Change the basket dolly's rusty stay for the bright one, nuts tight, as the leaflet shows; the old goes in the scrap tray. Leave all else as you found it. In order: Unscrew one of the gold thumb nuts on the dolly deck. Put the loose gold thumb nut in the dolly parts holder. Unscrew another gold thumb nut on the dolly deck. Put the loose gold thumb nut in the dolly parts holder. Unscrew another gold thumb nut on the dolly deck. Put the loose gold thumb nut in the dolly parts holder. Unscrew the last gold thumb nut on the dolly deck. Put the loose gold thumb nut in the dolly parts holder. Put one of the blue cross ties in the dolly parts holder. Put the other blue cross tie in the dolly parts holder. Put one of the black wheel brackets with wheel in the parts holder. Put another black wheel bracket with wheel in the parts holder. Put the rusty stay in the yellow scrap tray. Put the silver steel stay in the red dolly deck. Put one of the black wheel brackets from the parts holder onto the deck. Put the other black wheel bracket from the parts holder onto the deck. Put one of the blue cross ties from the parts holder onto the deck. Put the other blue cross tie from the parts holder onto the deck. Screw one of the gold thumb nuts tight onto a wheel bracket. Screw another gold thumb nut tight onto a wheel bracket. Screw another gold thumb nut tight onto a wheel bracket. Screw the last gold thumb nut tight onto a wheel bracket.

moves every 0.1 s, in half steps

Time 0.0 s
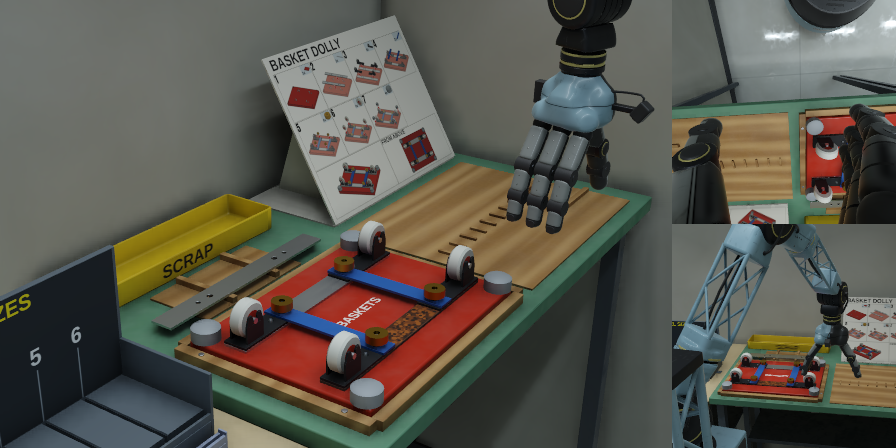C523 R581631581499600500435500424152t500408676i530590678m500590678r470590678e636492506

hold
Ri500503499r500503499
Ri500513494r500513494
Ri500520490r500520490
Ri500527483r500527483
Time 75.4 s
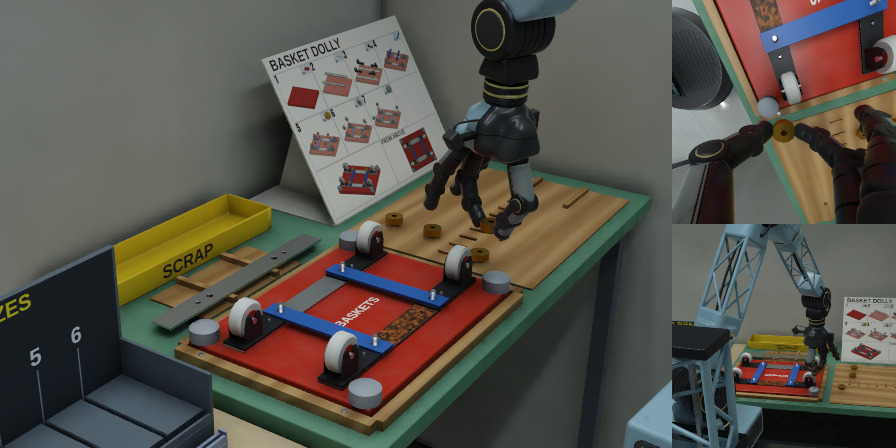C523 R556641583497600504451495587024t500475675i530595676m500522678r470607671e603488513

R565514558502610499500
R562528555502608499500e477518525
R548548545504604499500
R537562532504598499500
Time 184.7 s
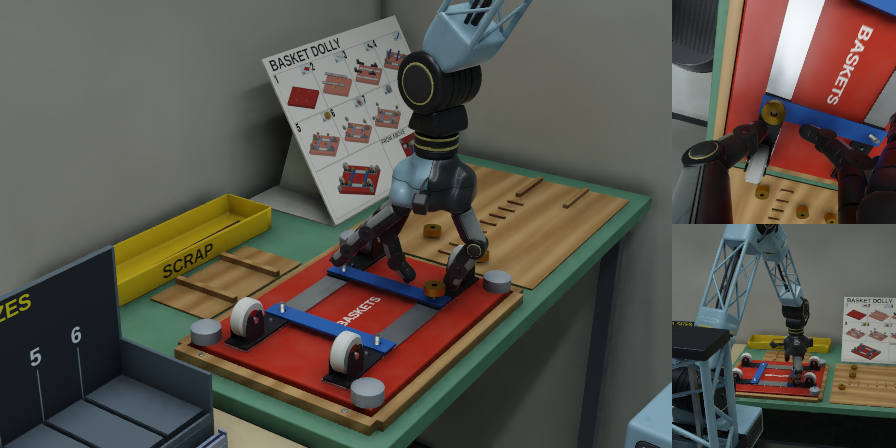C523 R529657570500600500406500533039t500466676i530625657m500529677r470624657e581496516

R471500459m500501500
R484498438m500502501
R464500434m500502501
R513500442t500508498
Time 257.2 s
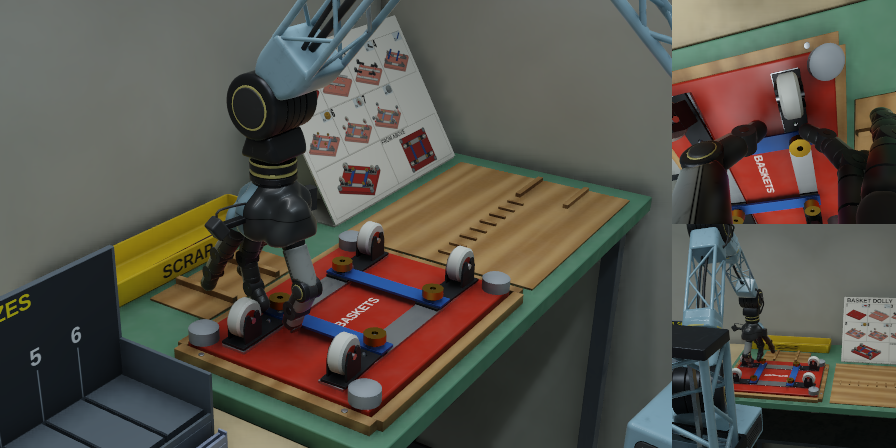C523 R481656542499600500434500576041t500466676i530613666m500531678r470613666e547506494

R532498537i500513490r500513491e514496521
R545502550499502498500i500508493r500508494e518496526
R558500539i500505496m500499500r500504496
R512500557m500491499
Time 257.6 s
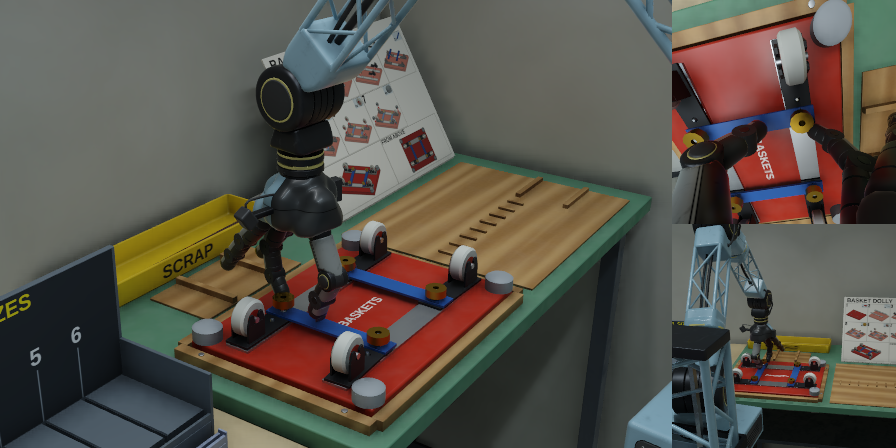C523 R489656550499600500435499576048t500466676i530624657m500538679r470622659e551504497

R445500583m500488498r500502498
R430504548m500494499
R455502482m500499500
R450496456t500505500
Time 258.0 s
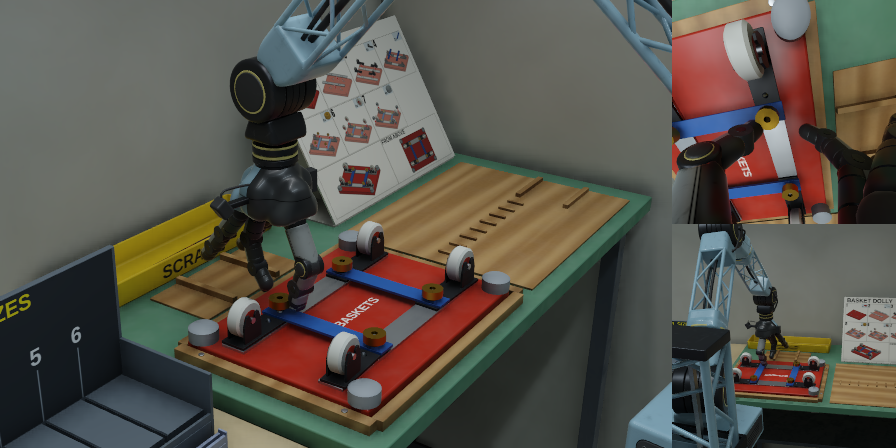C523 R480656556501600499434501575046t500460677i530625657m500530678r470623659e546510502

R437500461t500507499m500501500
R486500441t500512498m500501500
R555498417t500513498
R571494456t500505499
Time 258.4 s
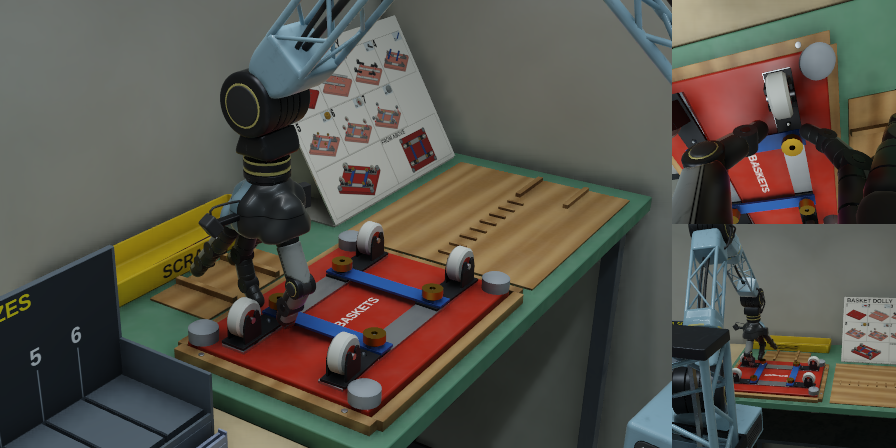C523 R481656543500600500435500576039t500469676i530625657m500531678r470623658e546507495

R545498520t500499500
R546506547
R560502536
R512500557m500491499
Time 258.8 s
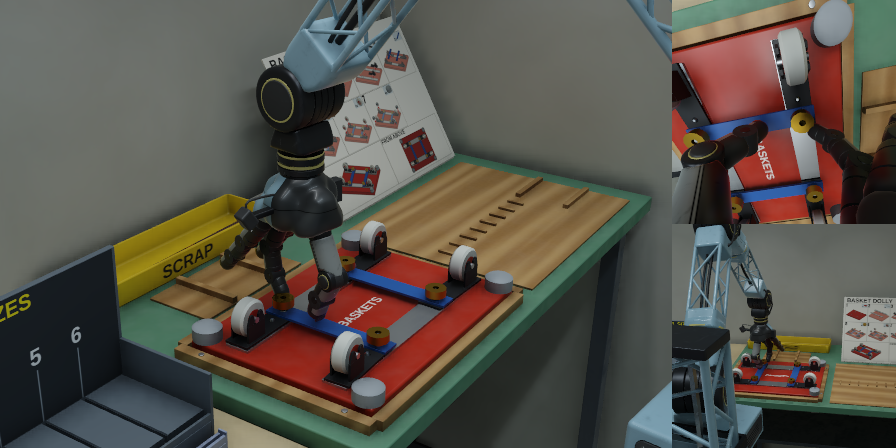C523 R488656550499600500434499575050t500468676i530625657m500541679r470623658e551504497

R443500586m500487498
R430504548m500494499
R457502481m500499500
R450496454t500504500m500501501
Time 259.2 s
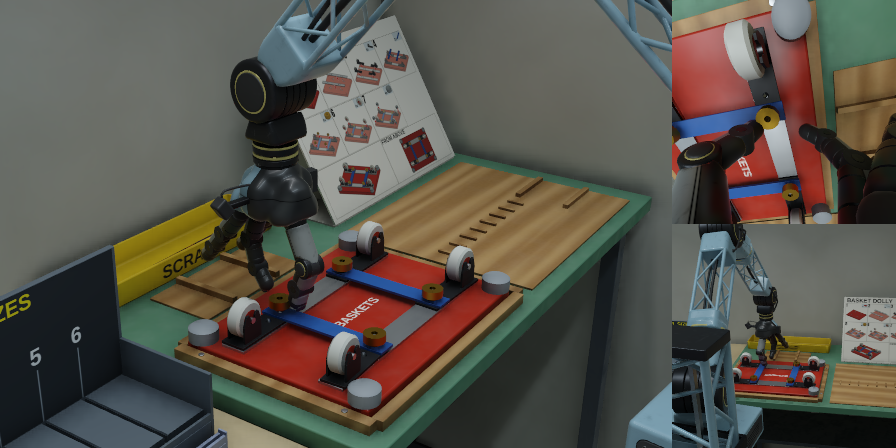C523 R480656556501600499434501575046t500461677i530625657m500530678r470623658e546510502

R435500461t500507499
R486500443t500511498m500501500
R558498418t500512498
R571494456t500505499
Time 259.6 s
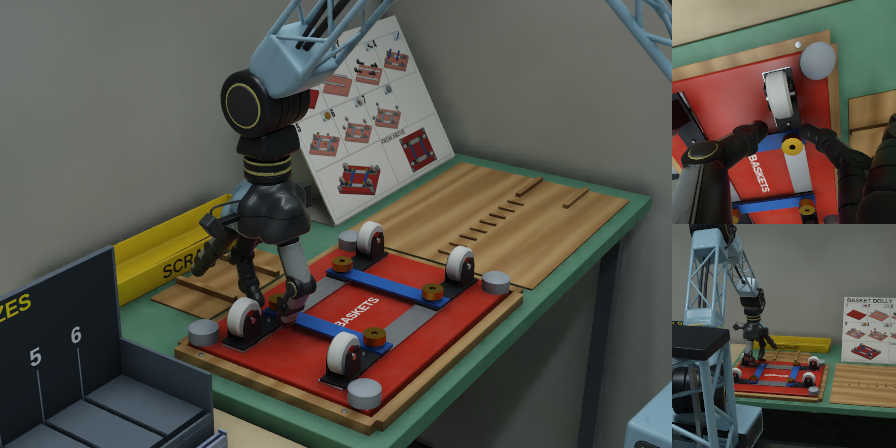C523 R481656543500600500435500576039t500468675i530625657m500531678r470623658e546507495

R545498520t500500501
R546506547t500498500
R560500536
R510500558t500499500m500491499
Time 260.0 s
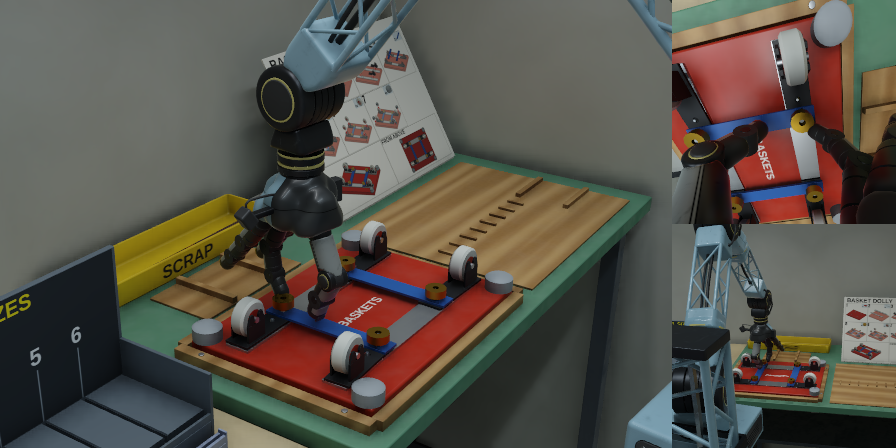C523 R488656549499600500434499575050t500468676i530625657m500541679r470623658e552504498

R443502586m500486498
R430504548m500494499
R457500481m500499500
R450496456m500501500
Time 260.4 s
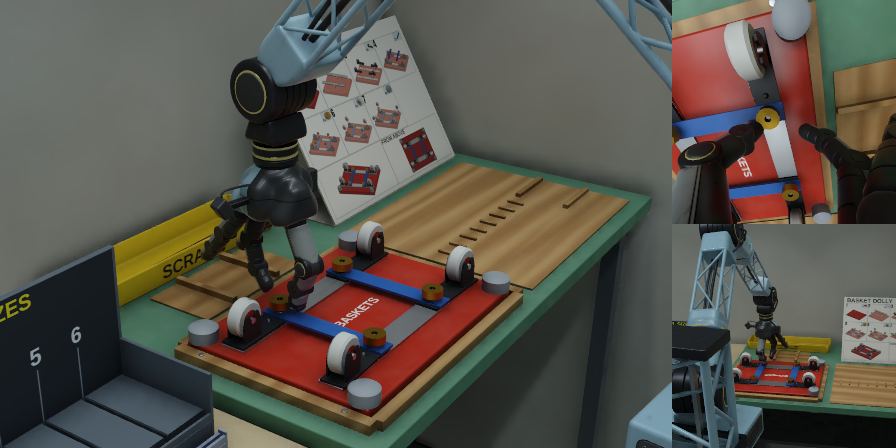C523 R480656558501600499434501576044t500461677i530625657m500529678r470623658e546510503

R435500461t500507499m500502500
R486500443t500511498e496486459
R556498419t500513498m500501500
R571494454t500505499
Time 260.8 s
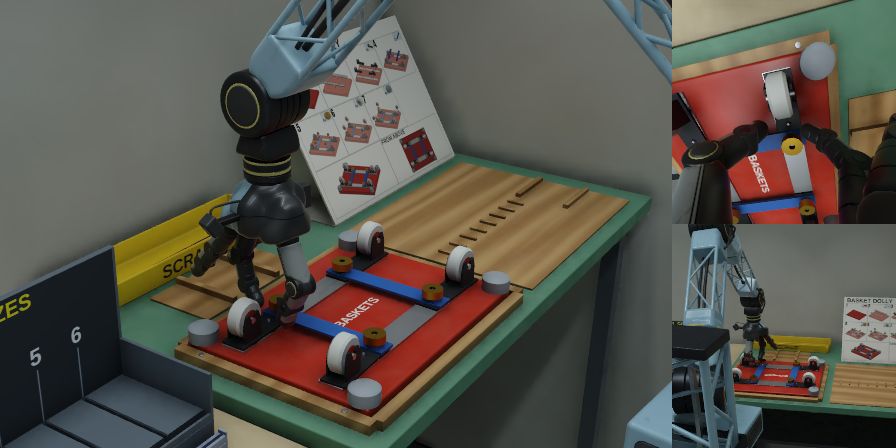C523 R481656543500600500435500576039t500469676i530625657m500531678r470623658e546507495

R545498520t500499500
R546506547
R560502538m500497500
R512500557m500491499
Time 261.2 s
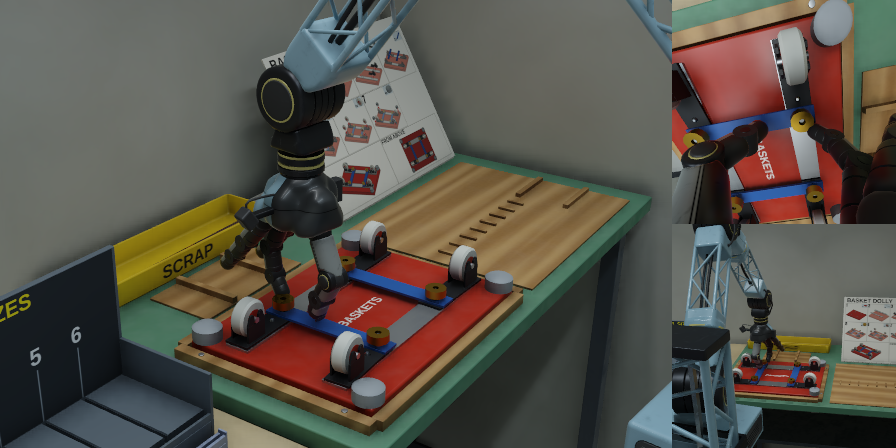C523 R489656550499600500435499576048t500467676i530625657m500538679r470623658e551504497

R443500584m500487498
R430504548m500494499
R455502482m500499500
R450496456t500504499m500501500
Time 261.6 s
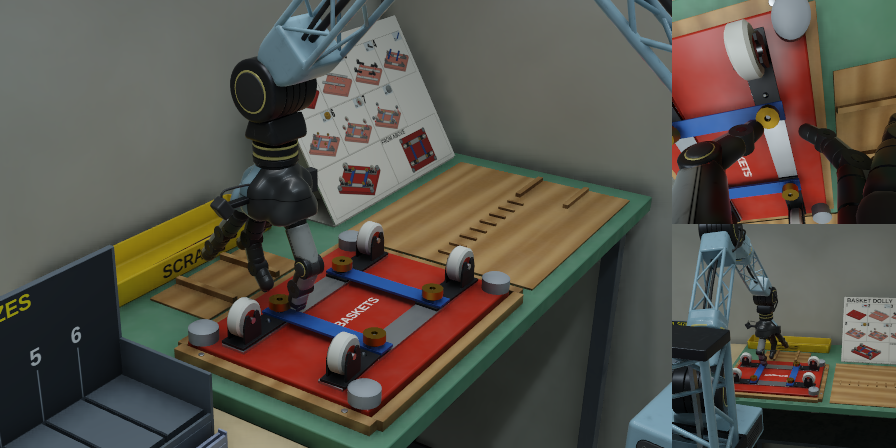C523 R480656558501600499435501576044t500462677i530625657m500529678r470623658e546510502

R432500465t500507499m500502500
R465502468t500511498
R517500458t500513498
R532496465t500506499
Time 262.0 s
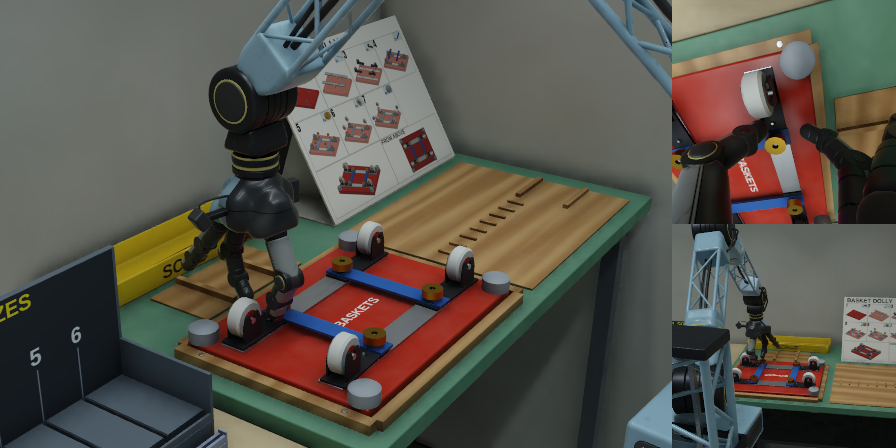C523 R476656548500600500435500576039t500468675i530625657m500531678r470623658e544510497

R514498485t500501500
Rt500498500
hold
hold
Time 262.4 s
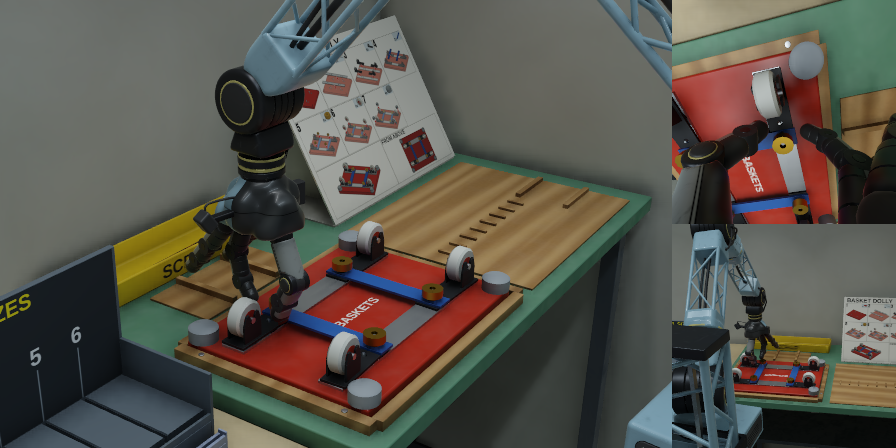C523 R476656547500600500435500576040t500468675i530625657m500531678r470623658e545508496

hold
R521502476
R541502460
R541500490
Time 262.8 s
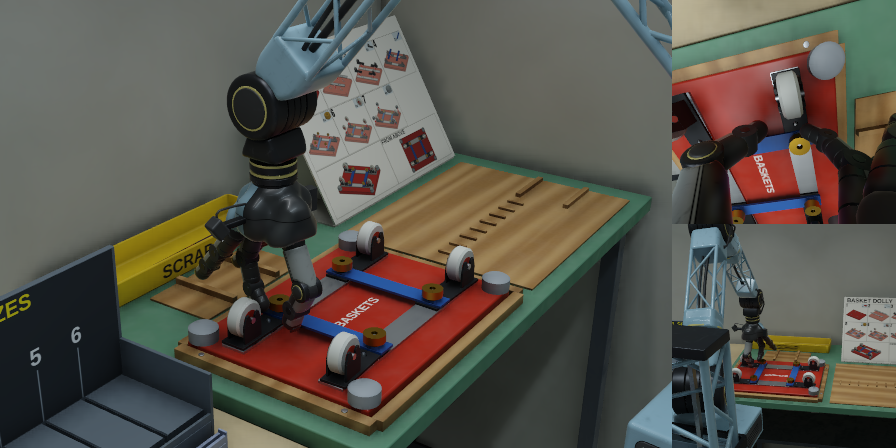C523 R481656542499600500435500576041t500467675i530625657m500532678r470623658e547506494

R530500536
R545502548t500500501
R560500538m500498500
R512500557m500491499
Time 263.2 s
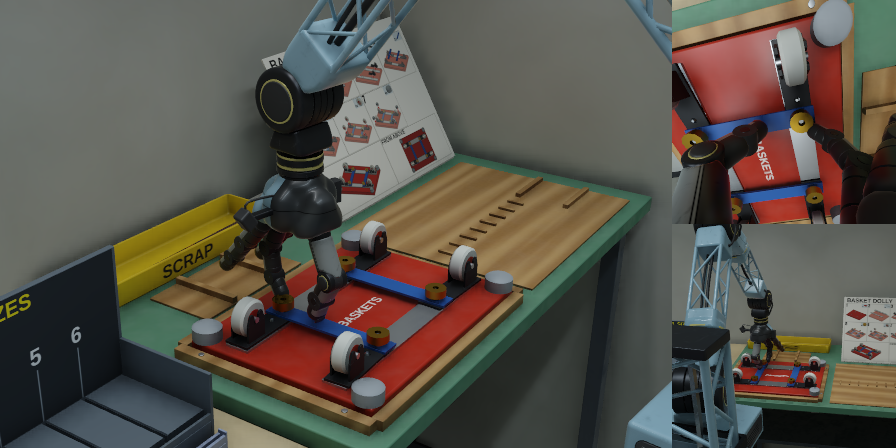C523 R489656551499600500435499576048t500467676i530625657m500538679r470623658e551504498

R447502583m500487498
R433504545m500494499
R459500481m500499500
R450494456t500504499m500502500
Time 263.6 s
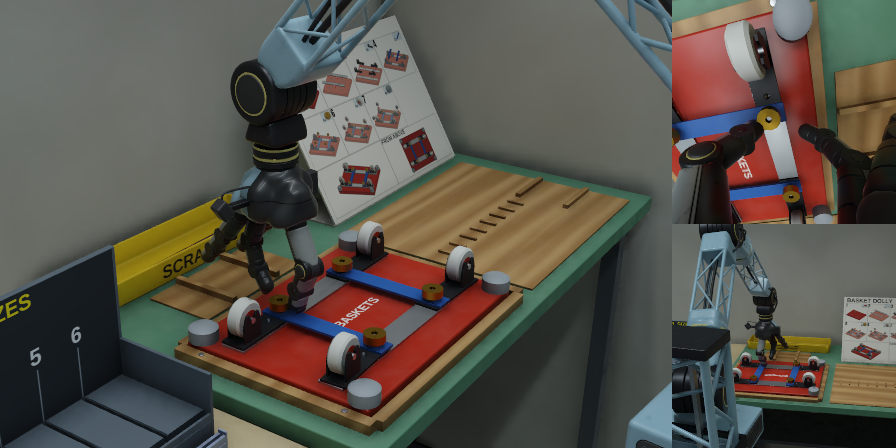C523 R480657558501600499435501576043t500462677i530625657m500529678r470623658e546510502

R436498463t500506498
R484500444t500510498
R555500421t500512497
R570496458t500505499
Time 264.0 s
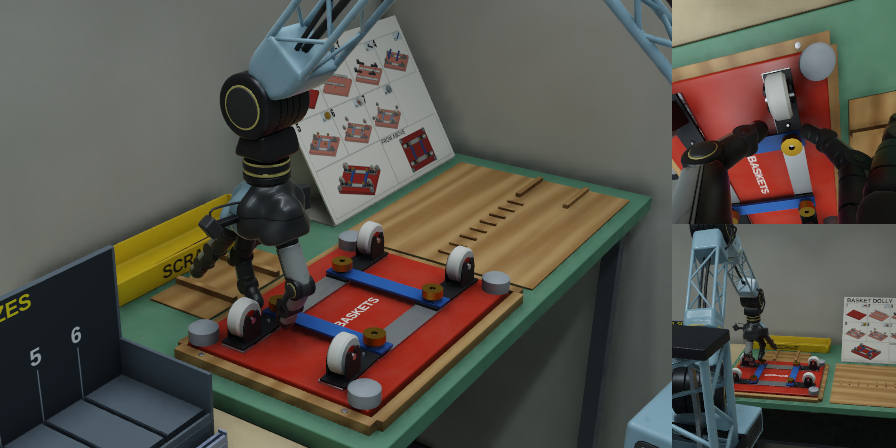C523 R480656543500600500435500576039t500469675i530625657m500531678r470623658e546507496

R546498522t500500501
R548504547t500498501
R560500538m500497500e520490514
R511500555m500492499
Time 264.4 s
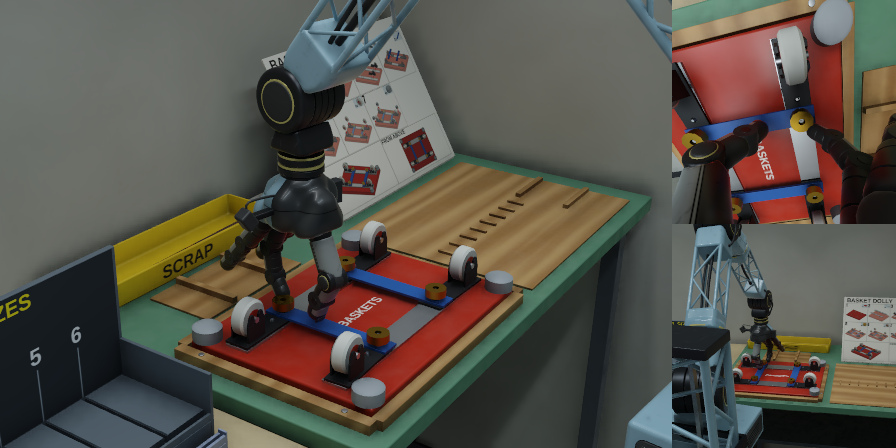C523 R488656550499600500434499575049t500468676i530625657m500540679r470623658e551504498

R446502581m500487499
R433504545m500495499
R457500479m500499500
R450494456m500502500
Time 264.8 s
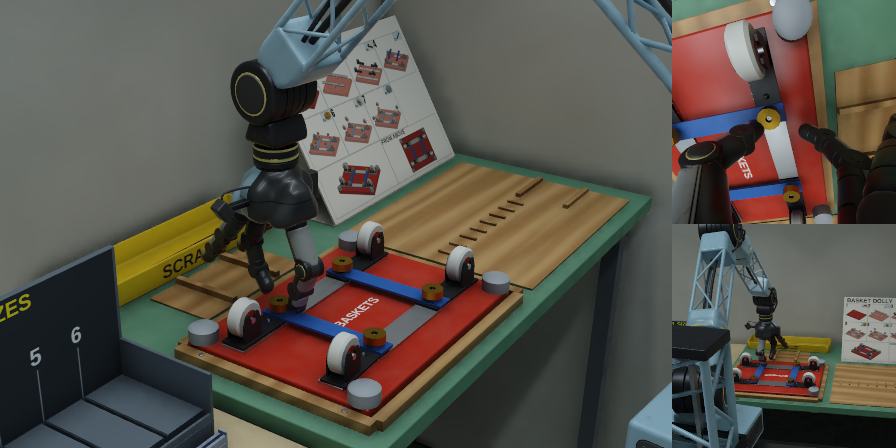C523 R480657558501600499435501576043t500462677i530625657m500529678r470624658e546510502

R436498463t500506499
R485500446t500510498
R554500419t500512498
R569496456t500505499
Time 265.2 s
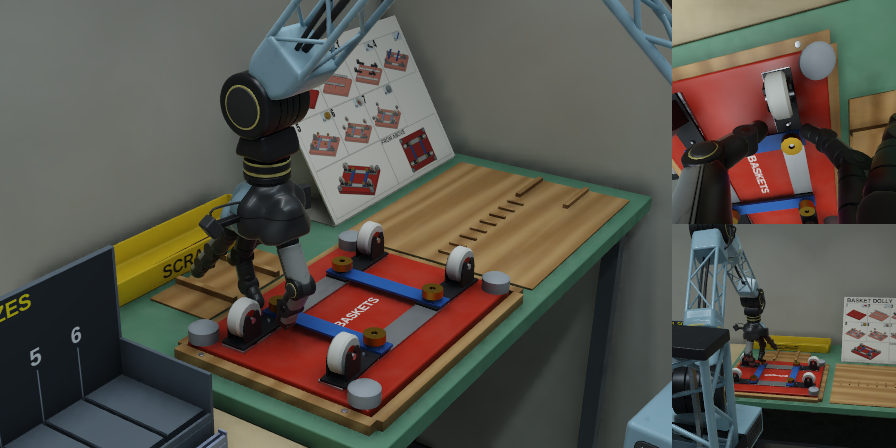C523 R478657545500600500435500576040t500467676i530625657m500531678r470624658e546507495

R545498520t500501500
R546504547t500498500
R563500533m500497499
R532500531m500491499
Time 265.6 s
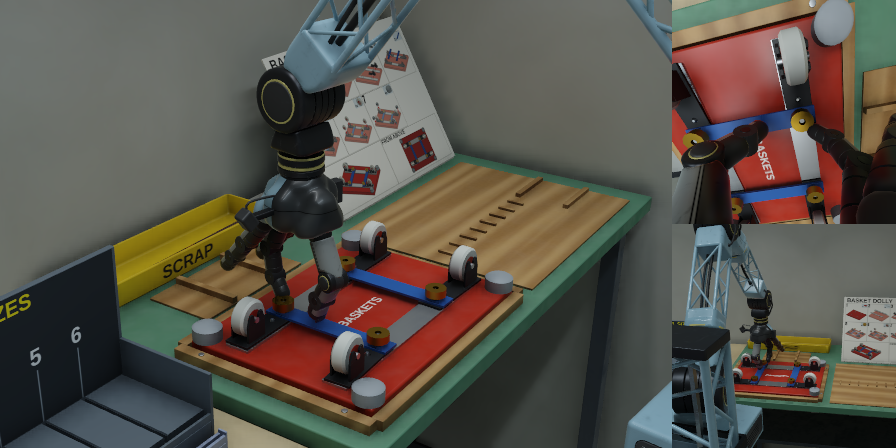C523 R490656550499600500435499576049t500467676i530625657m500540679r470624658e551504498

R484502544m500487498
R470502536m500491498
R488500515m500499500
hold
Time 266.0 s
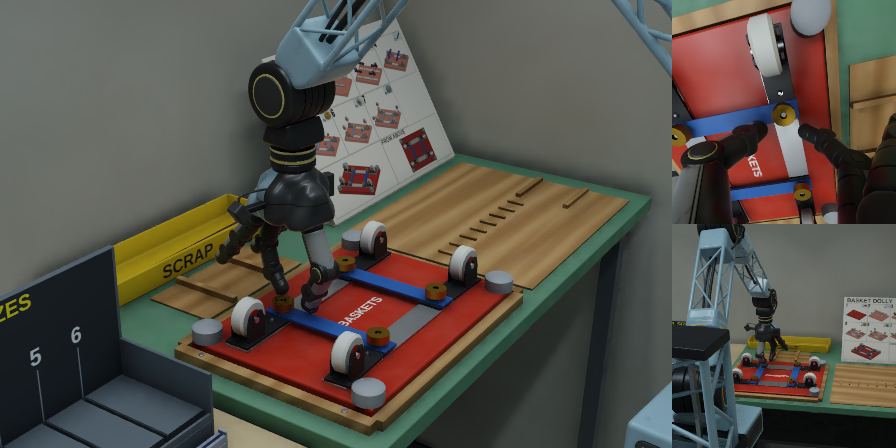C523 R486657555500600500435500576038t500467676i530625657m500529677r470624658e549507501

Rm500502501
R497500499500492500500
R485500486500454500500m500501500
R474502475500420500500t500501500m500498500r500501499
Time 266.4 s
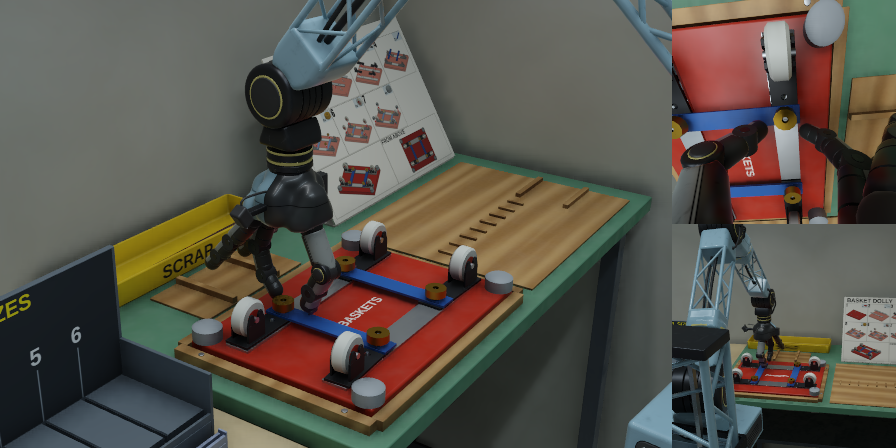C523 R485657554500600500426500567040t500467676i530625657m500530678r470624658e550507502

R478504480501436502500t500504500m500495500
R491504493501474502500
Rt500504500m500495500
Rt500504500m500495500
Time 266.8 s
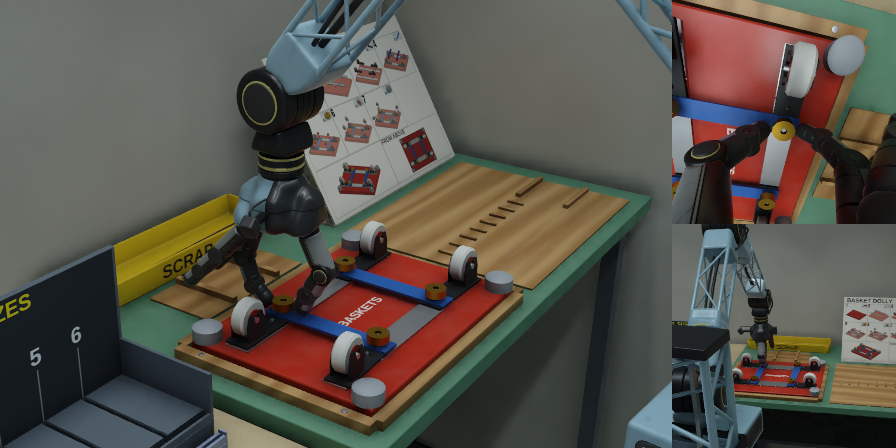C523 R482657552499600500410499543030t500471676i530625657m500525678r470623659e551507504

Rt500504500m500495500
Rt500504500m500495500
Rt500499500m500499499
Rt500510497i500498501m500482493r500500499
Rt500522491i500495504m500465483r500497503
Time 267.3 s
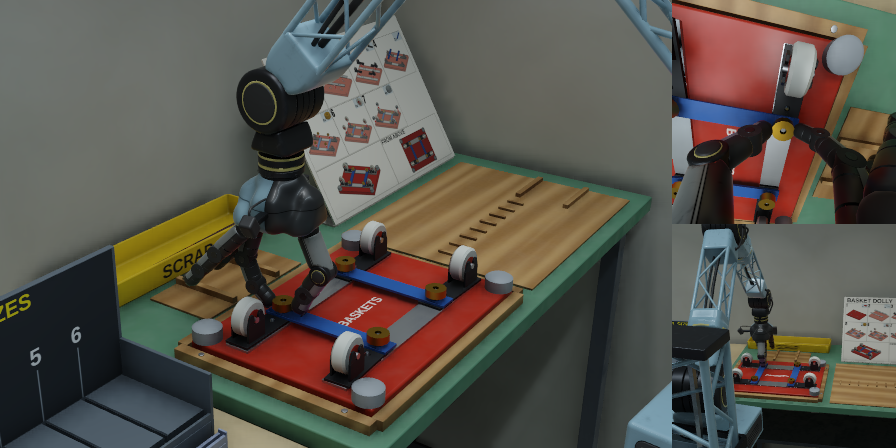C523 R482657552499600500410499544024t500474675i530623659m500521678r470621661e551507504

R500500500500504500500t500531486i500493506m500455474r500494505
R502498499500530500500i500492506r500493506
R502498499500560500500i500492506m500456475r500492506
R499498498500576500500i500492506r500493505
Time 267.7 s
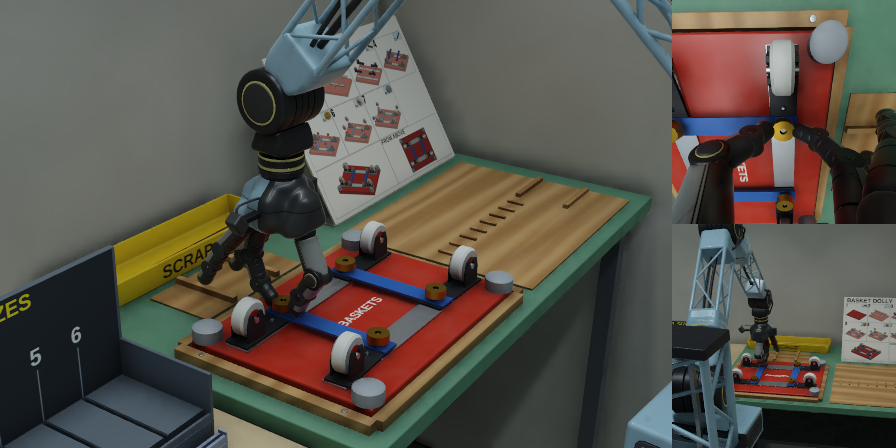C523 R482658552499600500426499567021t500476675i530614666m500520677r470611668e549507502

R499498498500578500500i500492505r500496503
R499498498500578500500i500492505
R500498500502578499500i500492505
R500498500502578499500i500492505r500500499e473508461
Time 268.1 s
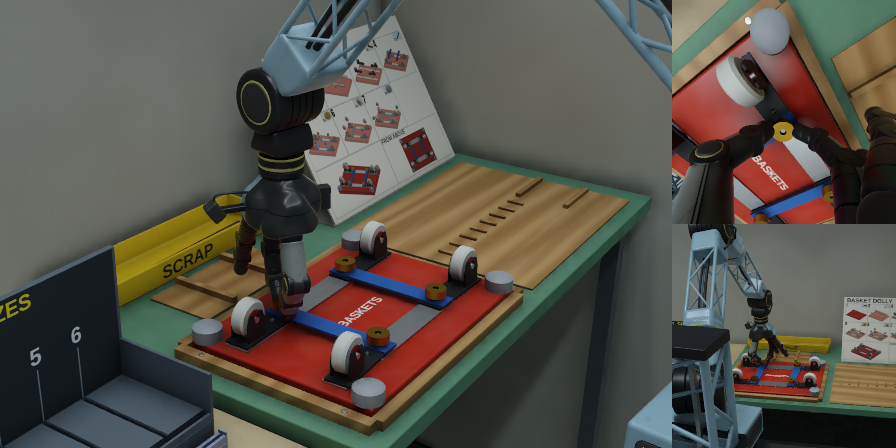C523 R482658552499600501473499596021t500476675i530604672m500520677r470608670e545508495

R500498500500572500500
R500498500500546500500r500499500
Rr500493504
hold
